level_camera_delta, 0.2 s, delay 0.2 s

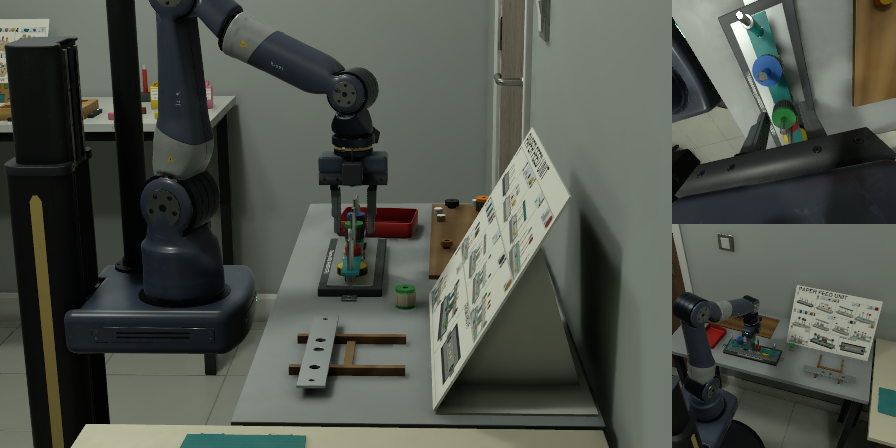R 21 495 1787, 0 100 0, 100 0 -7, 44. Base. Camera 570, -1 27 96, 100 2 0

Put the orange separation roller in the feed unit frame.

R506451507500500500500 B500500500
